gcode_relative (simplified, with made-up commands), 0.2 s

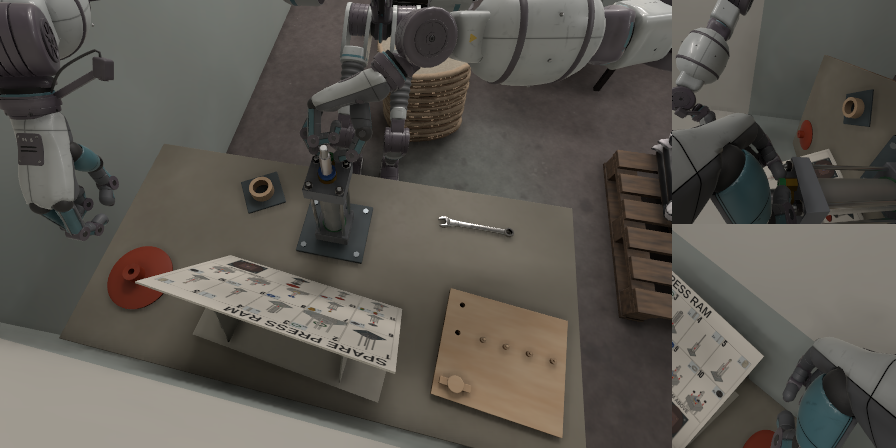R 870 -353 303, 0 0 -100, 100 8 0, 4, tips 24 41 134, 27 76 136, 9 55 92. L 692 -21 254, 70 -11 -70, 5 99 -10, 0, tips 24 -42 133, 27 -71 135, 9 -55 80. Base. Camera 1070 88 789, -42 -13 -90, -16 98 -6

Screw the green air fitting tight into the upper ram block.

T1 G91 G1 X0.0 Y0.0 Z0.0 A0.0 B0.0 C0.0 S4.3
T2 G91 G1 X-0.6 Y-0.4 Z0.1 A0.1 B0.3 C-4.9 S0.0
T2 M100 (middle) 0.0 -0.8 -1.6
